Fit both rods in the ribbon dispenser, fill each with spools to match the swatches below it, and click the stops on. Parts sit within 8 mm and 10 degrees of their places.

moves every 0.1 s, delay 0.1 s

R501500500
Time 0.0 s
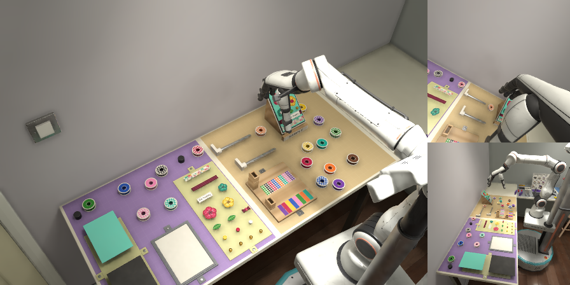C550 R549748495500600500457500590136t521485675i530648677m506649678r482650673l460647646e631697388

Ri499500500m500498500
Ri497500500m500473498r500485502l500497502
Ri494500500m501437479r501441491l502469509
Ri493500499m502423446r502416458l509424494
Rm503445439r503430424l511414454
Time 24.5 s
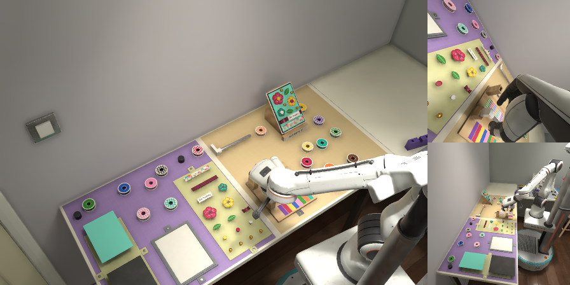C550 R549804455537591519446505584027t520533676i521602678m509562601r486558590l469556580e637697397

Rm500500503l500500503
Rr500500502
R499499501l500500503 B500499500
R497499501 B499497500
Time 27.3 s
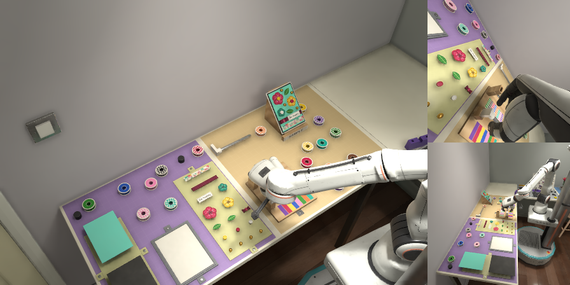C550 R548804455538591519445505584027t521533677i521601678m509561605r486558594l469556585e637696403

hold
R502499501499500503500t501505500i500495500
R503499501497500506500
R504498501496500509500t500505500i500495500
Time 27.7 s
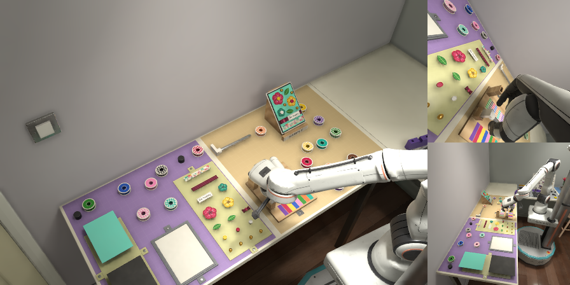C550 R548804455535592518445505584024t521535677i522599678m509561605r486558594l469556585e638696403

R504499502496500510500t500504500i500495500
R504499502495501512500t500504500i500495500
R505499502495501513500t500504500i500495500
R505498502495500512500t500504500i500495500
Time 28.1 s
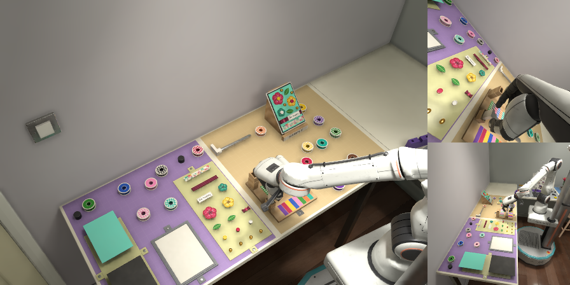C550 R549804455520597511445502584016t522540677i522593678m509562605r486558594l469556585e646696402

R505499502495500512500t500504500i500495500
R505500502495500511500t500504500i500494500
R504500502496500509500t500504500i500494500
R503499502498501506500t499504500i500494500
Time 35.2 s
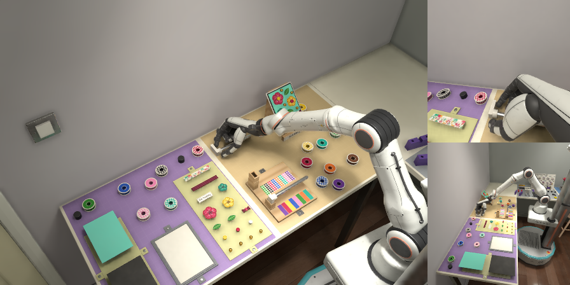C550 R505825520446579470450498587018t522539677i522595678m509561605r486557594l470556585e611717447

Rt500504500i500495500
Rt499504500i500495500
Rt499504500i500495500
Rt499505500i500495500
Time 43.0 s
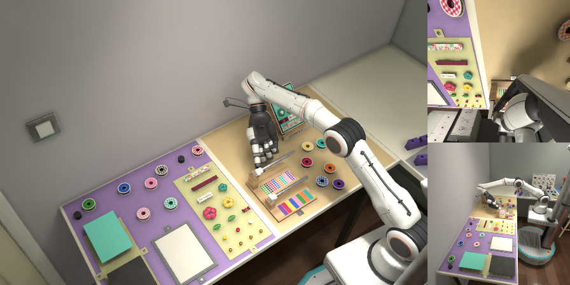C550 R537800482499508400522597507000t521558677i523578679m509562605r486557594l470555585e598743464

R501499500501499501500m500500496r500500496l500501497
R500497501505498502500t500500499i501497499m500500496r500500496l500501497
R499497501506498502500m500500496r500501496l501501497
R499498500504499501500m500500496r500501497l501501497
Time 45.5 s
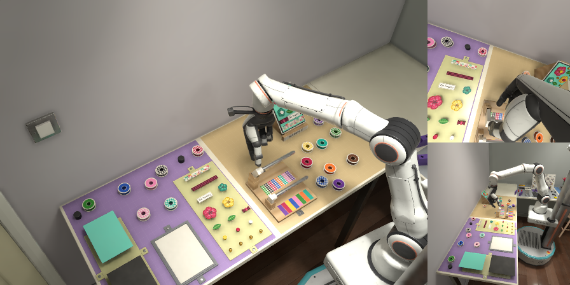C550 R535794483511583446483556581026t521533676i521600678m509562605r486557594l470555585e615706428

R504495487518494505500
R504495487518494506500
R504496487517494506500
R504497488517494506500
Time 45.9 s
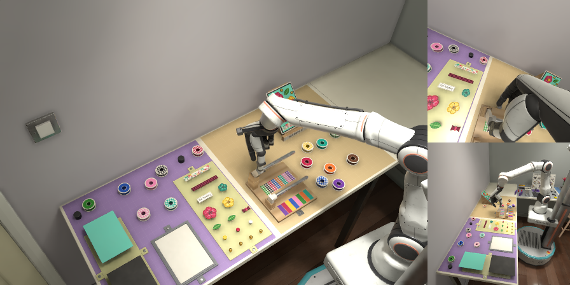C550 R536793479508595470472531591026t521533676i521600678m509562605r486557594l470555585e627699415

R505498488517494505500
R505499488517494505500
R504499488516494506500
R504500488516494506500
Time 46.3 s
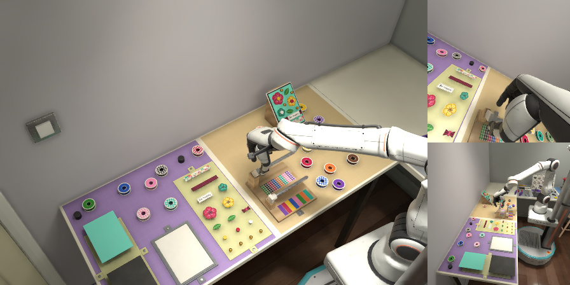C550 R537793475502600496462504592026t521533676i521600678m509562605r486557594l470555585e639696406

R504501489516495506500
R504503490517494505500
R504503491517494505500
R504503493516494506500
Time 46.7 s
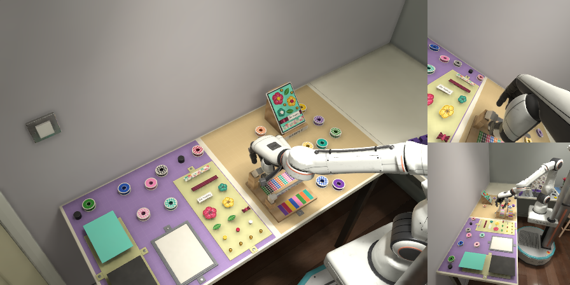C550 R538794472494597521454478586026t521533676i521600678m509562605r486557594l470555585e649696401

R503503495513495505500
R503504496510497503500
R502502498506498502500
R501500500
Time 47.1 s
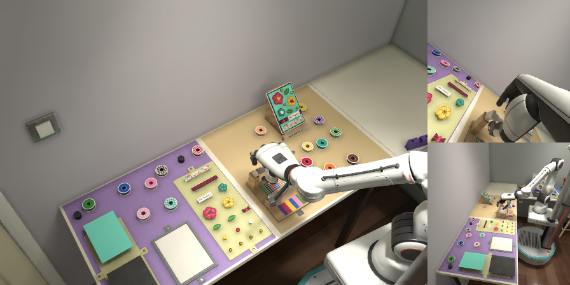C550 R539795471486591538450460577026t521533676i521600678m509562605r486557594l470555585e653696400

hold
hold
hold
hold
R501500501
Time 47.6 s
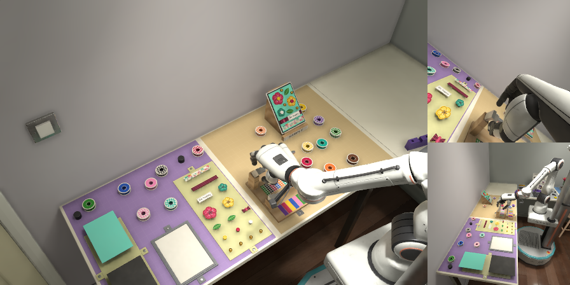C550 R539795471485591539450459577026t521533676i521600678m509562605r486557594l470555585e653696400

hold
R501500501
R501499501
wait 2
R501503502t500504500i500496500
R501507503t500505500i500495500
R500509504i500495500
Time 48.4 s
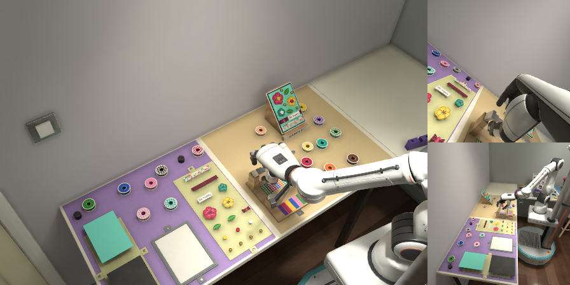C550 R539795471485591539450459576025t521534676i521599678m509562605r486557594l470555585e653696400

R499508504t500504500i500495500
R499506503t500504500i500495500
R500503501i500495500
Rt500504500i500495500
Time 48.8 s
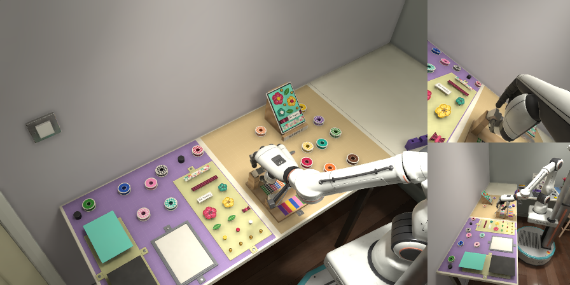C550 R538799473485591539450459577016t522539677i522593678m509562605r486557594l470555585e650696401

R501500500t500504500i500494500
Ri500494500
Rt500504500i501494500
Rt499504500i500499499
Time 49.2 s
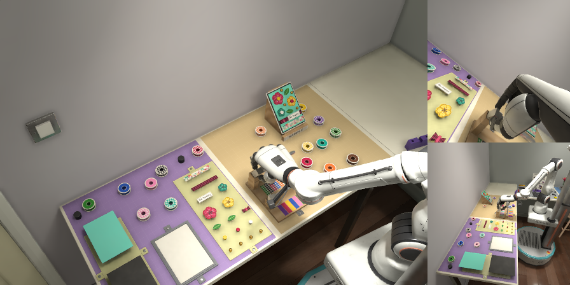C550 R538799473485591539450459577009t522544677i522587679m509562605r486557594l470555585e649696401

Rt499504500i500500499
Rt501512496i503484495m500500499r500500498l500500498
Rt503525491i505470489m500500495r500500496l501500496
R501499501t504536485i507459482r500500496
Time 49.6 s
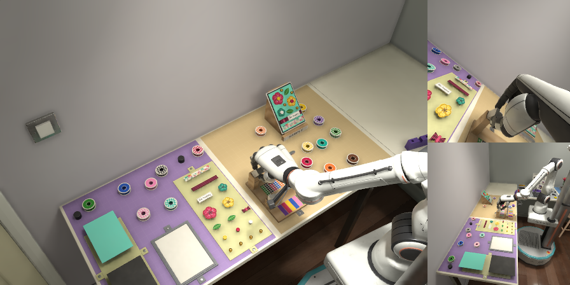C550 R538799473485591539450459577006t521547677i522586678m509562605r486557594l470555584e649696401

R500499502497500498500i507461483m500500495r500500496l501501496
R499498504493500496500i507463483m500500496r500500496l501501496
R498497506489500493500m500500496r500500496
R496497508487500492500m500500496r499501496l500501497
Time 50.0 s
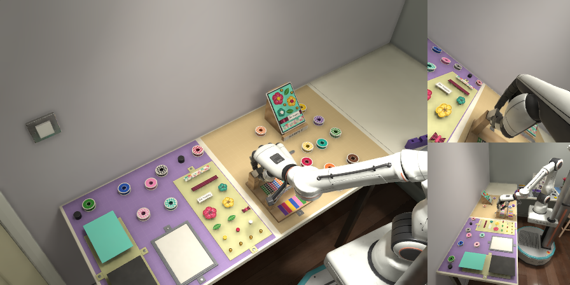C550 R538799474488593535449464578005t522547676i522583678m509562599r486557588l470556579e649696401

R495497509486500492500m500500496r499501496l500501497
R496498509486500492500m500500496r500501496l500501497
R496499509486499492500i507464484m500500496r500501496l500501497
R496500508488499493500t505537485m500500496
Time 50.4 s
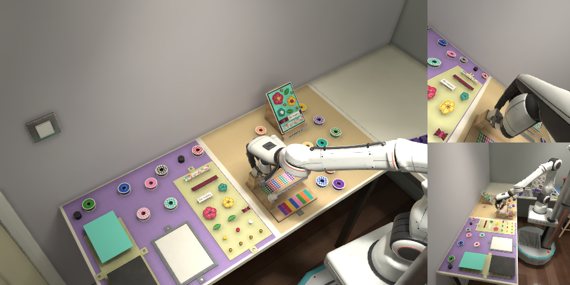C550 R536799476499599515446487583005t521547676i522583678m509562594r486558583l470558575e643696403

R497500505491500495500
R499500503494500496500m500501498r499502498l500501499
hold
hold
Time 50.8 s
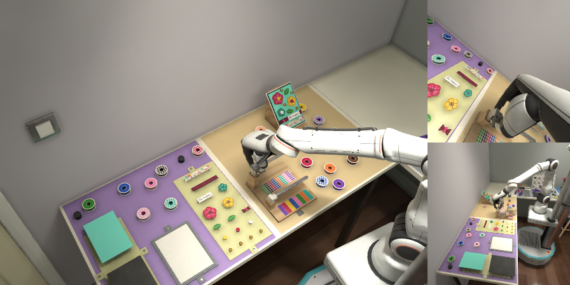C550 R535799477508600500446504584005t522547676i522584678m510563590r486559581l469559573e637696407

hold
R502504499
R502507499
R503511498
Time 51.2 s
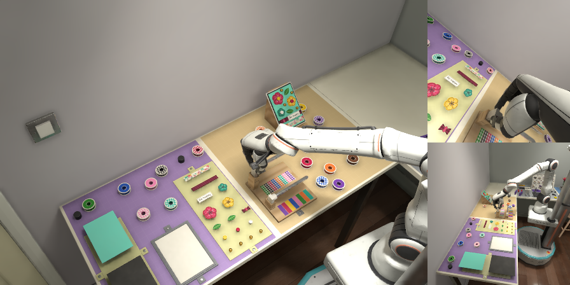C550 R535799478508600500445504584005t521547676i522584678m510564590r486560580l469559572e637696407

R503515498
R504518498t504535486i507462483r500502499
R504520498
R504520498
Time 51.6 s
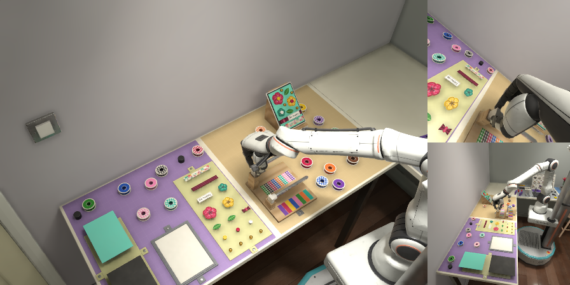C550 R535801477507600501445503584005t522547676i522584678m510564590r486560580l469559572e636696407

R504519498
R504516498
hold
hold
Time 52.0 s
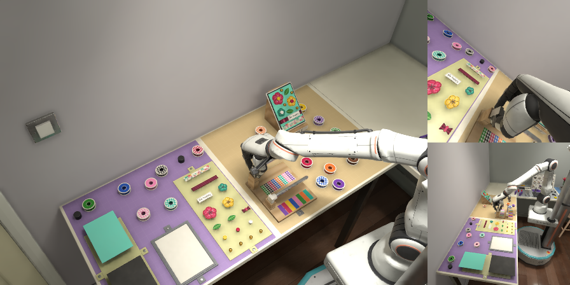C550 R535804478507600501445503584005t521547676i523584678m510564590r486561579l469559572e635697408

R503507499t502518494i503480493
R502504500t500499500i500499500
R502502500i500501500
R502499500t500499500i500502500
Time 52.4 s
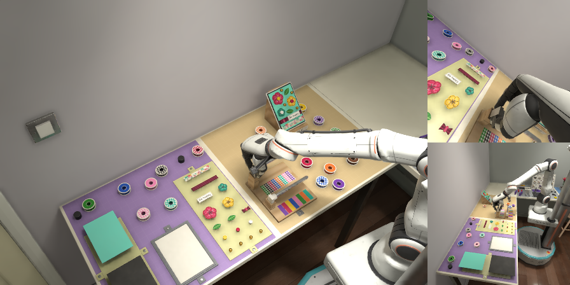C550 R535804478508600500446504584008t521545676i523585679m510564590r486561579l469559572e635697408

R502494500500500501500t500499500i500501500
R502488500501500503500t500498500i500502500
R502481499501500505500t500493500i499508499m500500503r500498505l501498504
R503477499501500506500i498507499m499498510l500498504
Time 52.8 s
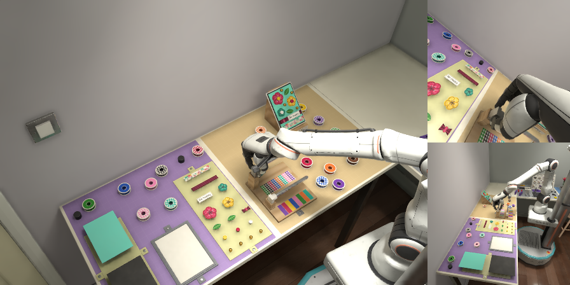C550 R535801478505600501445502584011t521544676i523588679m510564590r486561579l469559572e637697407

R503479499501500505500t500497500m499500508r500497510l501497508
R502485500501500504500i499501500m500500504r500499506l500499505
R501492500m500500503r500500505l501500504
Rm500500503r500500503l501500502
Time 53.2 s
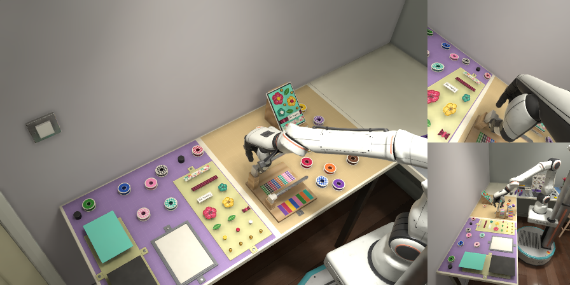C550 R536794477498600503445497584018t521539676i521595678m509563597r486558589l469556580e643696404

Rr500500503l501500502
Rt500502500i500498500m500500506r500499504l501499504
Rt500504500i500495500r500499503
hold
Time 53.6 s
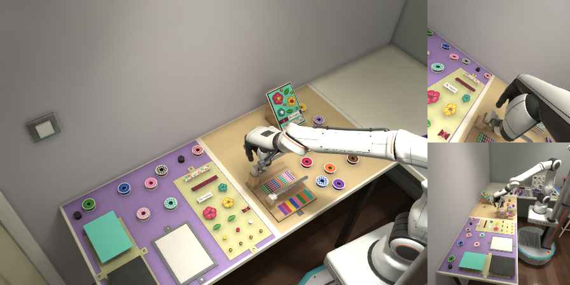C550 R536793477499600502445497584016t521540676i522594678m509562603r486558593l470556584e643696403

Rt500503500i500495500
Rt500503500i500495500
Rt500503500i500495500
Rt500503500i501495500
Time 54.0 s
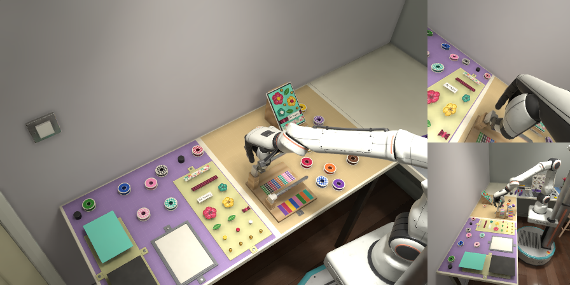C550 R536794477499600502445497584009t521544676i522588678m509562605r486557594l470555585e643696403

Rt500503500i501495500
Rt500503500i501495500
Rt500503500i500495500
Rt500503500
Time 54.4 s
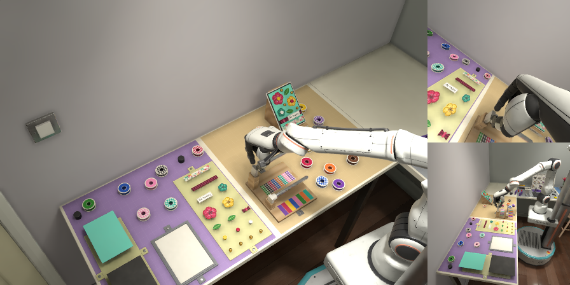C550 R536794477499600502445497584002t522548676i523582678m509562605r486557594l470555585e643696403

Rt500504500
hold
Rt500504500
Rt500504499i501494498m500500499r500500499l500500499
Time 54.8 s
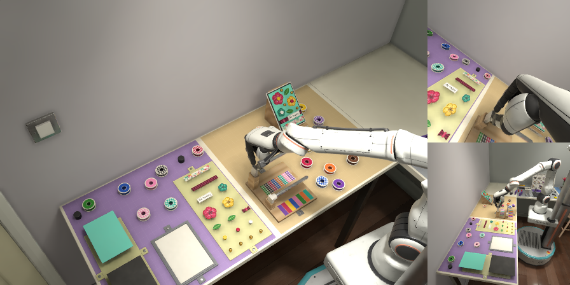C550 R536794477499600502445497584000t522552676i523579678m509562605r486557594l470555585e643696403

Rt500501500i500499500m499500500r500500499
Rt500503499i501496499
Rt500508498i501492498m500500496r500500496l500501497
Rt500500501i500502501m500500501r500500501l500500501
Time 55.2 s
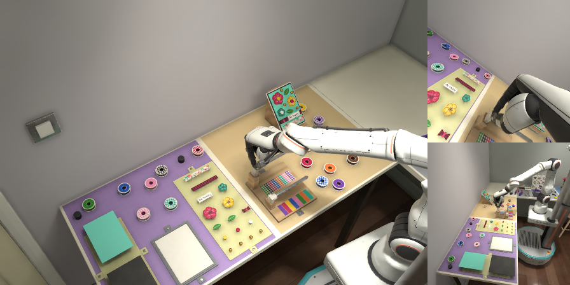C550 R536794477499600502445497584000t522555676i524576678m508562605r486557593l470555584e643696403

Ri499504501
Rt500498501
R501500500
R501503499
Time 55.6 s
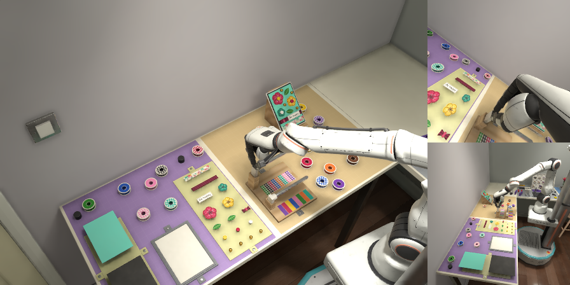C550 R536794477499600502445497584000t522555677i523578678m508562606r486557594l469555585e643696403

R501506498
R501508498
R502509498
R503511498
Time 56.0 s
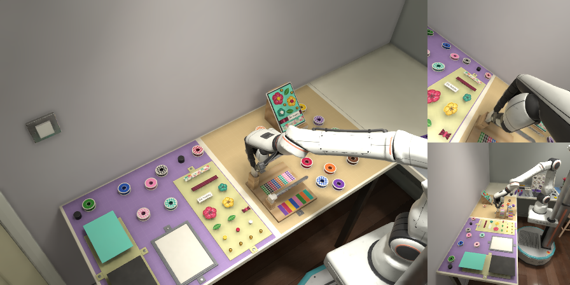C550 R535796477498600503445497584000t522555677i523578678m508562606r486557594l469555585e643696404

R503513498
R503515498i500501500
R503516499
R504514499t499499500
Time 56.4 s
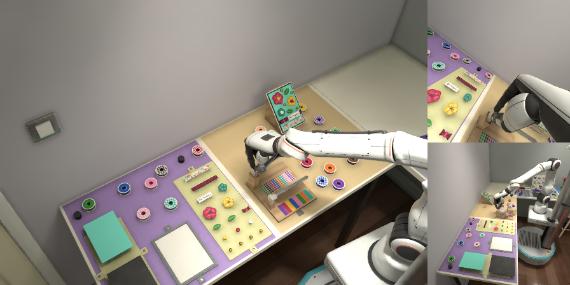C550 R535797477497600504445496584000t522555677i523579678m508562606r486557594l469555585e642696404

hold
Rt499498500
hold
R504513499
R504515499t500499500
R505518500t500505499i500496499m500500498r500500498l501500498
R506520499498501498500t501510497i502491497m500499495r500500496l501501496
